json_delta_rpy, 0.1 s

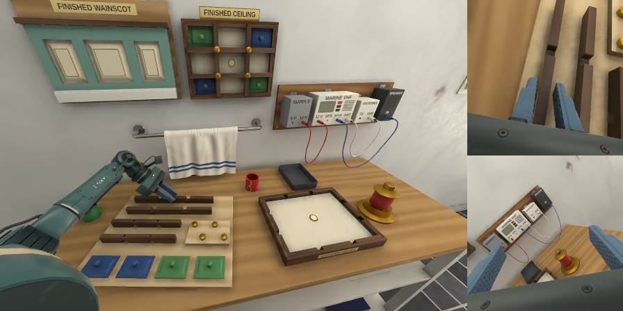R 345 -437 408, 100 4 -7, 1 -92 -40, 110. L 483 424 42, 23 -62 -75, -94 -35 0, 23. Base. Head 21 30. Camera 114 32 500, 81 31 -50, 35 -94 0

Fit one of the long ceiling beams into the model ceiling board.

{"left": {"position": {"x": -0.2, "y": -0.1, "z": -1.5}}}
